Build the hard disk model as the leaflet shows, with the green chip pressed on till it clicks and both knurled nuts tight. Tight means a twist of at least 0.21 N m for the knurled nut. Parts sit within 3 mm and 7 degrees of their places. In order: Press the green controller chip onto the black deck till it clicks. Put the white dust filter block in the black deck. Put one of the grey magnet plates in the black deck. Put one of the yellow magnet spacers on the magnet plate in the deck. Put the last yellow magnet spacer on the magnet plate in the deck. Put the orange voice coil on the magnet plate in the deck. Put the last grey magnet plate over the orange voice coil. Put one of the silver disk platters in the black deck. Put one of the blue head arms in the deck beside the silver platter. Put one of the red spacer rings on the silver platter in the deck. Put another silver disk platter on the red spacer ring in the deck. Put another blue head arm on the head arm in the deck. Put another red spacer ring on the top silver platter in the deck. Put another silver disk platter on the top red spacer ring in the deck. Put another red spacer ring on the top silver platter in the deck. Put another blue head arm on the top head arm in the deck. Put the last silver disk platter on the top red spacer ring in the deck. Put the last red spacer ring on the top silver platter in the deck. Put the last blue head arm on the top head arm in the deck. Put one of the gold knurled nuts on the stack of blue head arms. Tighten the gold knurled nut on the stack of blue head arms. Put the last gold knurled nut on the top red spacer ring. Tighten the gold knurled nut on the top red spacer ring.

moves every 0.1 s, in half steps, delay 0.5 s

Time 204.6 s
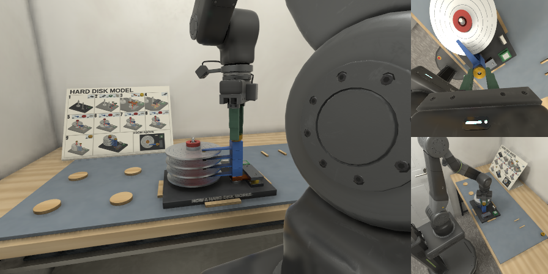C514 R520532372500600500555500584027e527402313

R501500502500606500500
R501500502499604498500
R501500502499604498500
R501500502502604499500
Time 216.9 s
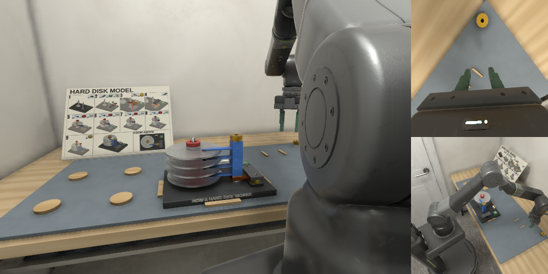C514 R584547448499600499591501459041e553443373

R517518518
R508510508
hold
hold
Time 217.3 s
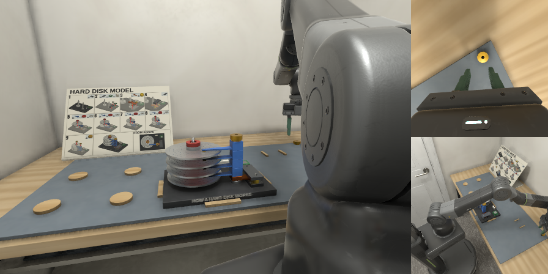C514 R595554462500600499596500473041e560462383

hold
hold
hold
R497496497
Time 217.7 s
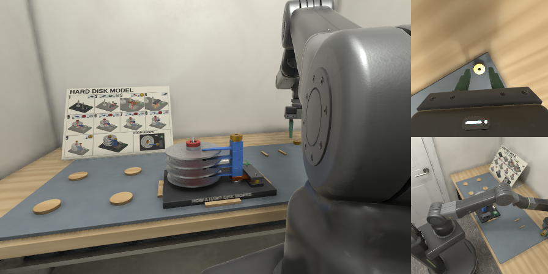C514 R598557465500600499596500473041e561467385

hold
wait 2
R499512496501498502500
R499526496501496502500
R499528496
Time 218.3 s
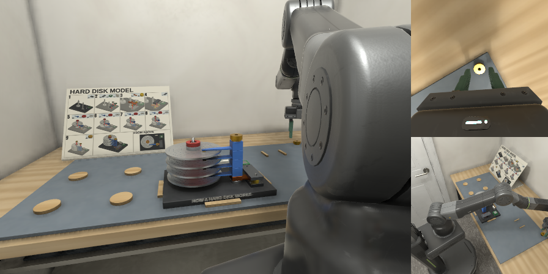C514 R597557465500600500596500473041e561467385

R498518499
hold
R499500498
hold
hold
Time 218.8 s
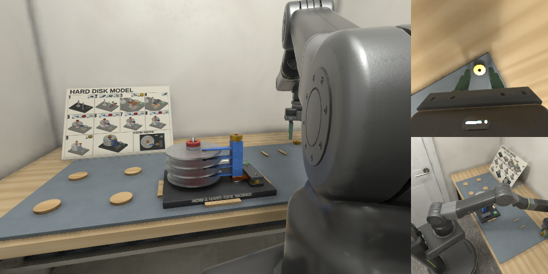C514 R597561464499600500597501475041e562469386

R499498496500500500477
hold
hold
hold
hold
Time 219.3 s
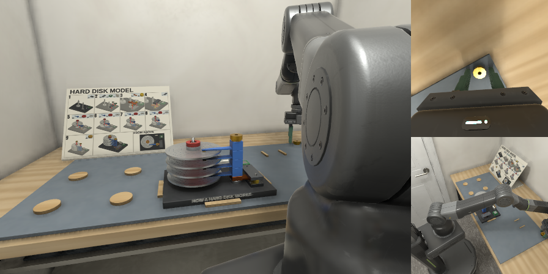C514 R597563464499600500597501475041e562469386

hold
R492488494
R481472484
R459458466502492499500
R434454444502476499500
R422456435499458498500
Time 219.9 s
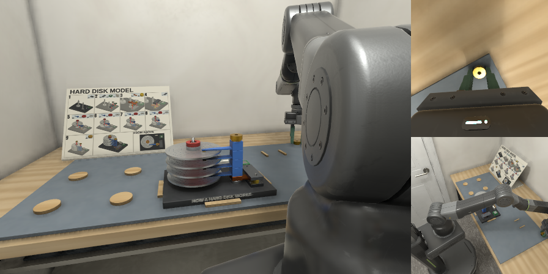C514 R597563464499600500597501475028e562469386

R424464434498440499500
R429470439498426501500
R432472442500422500500
R430472443500420500500
